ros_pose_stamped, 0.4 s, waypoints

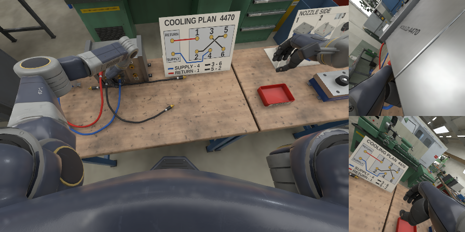R 440 -357 1184, 21 0 -98, 98 -1 21, 26, tips 15 27 124, 21 67 125, 4 68 126, -12 68 121, -28 70 109. L 563 306 927, -9 -1 -100, 6 -100 1, 12, tips 15 -33 124, 21 -60 126, 4 -58 125, -13 -55 122, -27 -55 109. Base. Head 0 66. Camera 93 -1 1519, 41 0 -91, 0 -100 0
right_pose: {position: {x: 0.4399, y: -0.3573, z: 1.1835}, orientation: {x: 0.705, y: 0.701, z: 0.075, w: 0.074}}
right_gripper: {position: 0.0258}
right_thumb: {thumb_x: 0.0152, thumb_y: 0.0265, thumb_z: 0.1243}
right_index: {index_x: 0.0209, index_y: 0.0671, index_z: 0.1254}
right_middle: {middle_x: 0.0041, middle_y: 0.0676, middle_z: 0.1256}
right_ring: {ring_x: -0.0121, ring_y: 0.0680, ring_z: 0.1214}
right_little: {little_x: -0.0278, little_y: 0.0697, little_z: 0.1094}
left_pose: {position: {x: 0.5629, y: 0.3062, z: 0.9270}, orientation: {x: 0.999, y: 0.030, z: -0.045, w: 0.004}}
left_gripper: {position: 0.0115}
left_thumb: {thumb_x: 0.0153, thumb_y: -0.0327, thumb_z: 0.1243}
left_index: {index_x: 0.0210, index_y: -0.0605, index_z: 0.1257}
left_middle: {middle_x: 0.0037, middle_y: -0.0580, middle_z: 0.1246}
left_ring: {ring_x: -0.0129, ring_y: -0.0552, ring_z: 0.1223}
left_little: {little_x: -0.0274, little_y: -0.0548, little_z: 0.1090}
base: {forward: 0.0000, left: 0.0000, turn_left: 0.000}
head: {pan: 0.000, tilt: 1.150}

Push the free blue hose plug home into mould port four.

right_pose: {position: {x: 0.4396, y: -0.3574, z: 1.1836}, orientation: {x: 0.705, y: 0.701, z: 0.075, w: 0.074}}
right_gripper: {position: 0.0263}
right_thumb: {thumb_x: 0.0152, thumb_y: 0.0266, thumb_z: 0.1249}
right_index: {index_x: 0.0209, index_y: 0.0671, index_z: 0.1258}
right_ring: {ring_x: -0.0121, ring_y: 0.0681, ring_z: 0.1214}
right_little: {little_x: -0.0278, little_y: 0.0690, little_z: 0.1094}
left_pose: {position: {x: 0.5675, y: 0.3070, z: 0.9270}, orientation: {x: 0.999, y: 0.030, z: -0.043, w: 0.004}}
left_gripper: {position: 0.0000}
left_thumb: {thumb_x: 0.0179, thumb_y: -0.0570, thumb_z: 0.1148}
left_index: {index_x: 0.0202, index_y: -0.0457, index_z: 0.1203}
left_middle: {middle_x: 0.0041, middle_y: -0.0528, middle_z: 0.1222}
left_ring: {ring_x: -0.0126, ring_y: -0.0533, ring_z: 0.1217}
left_little: {little_x: -0.0273, little_y: -0.0545, little_z: 0.1089}
base: {forward: -0.0001, left: -0.0001, turn_left: 0.000}
head: {pan: 0.001, tilt: 1.149}
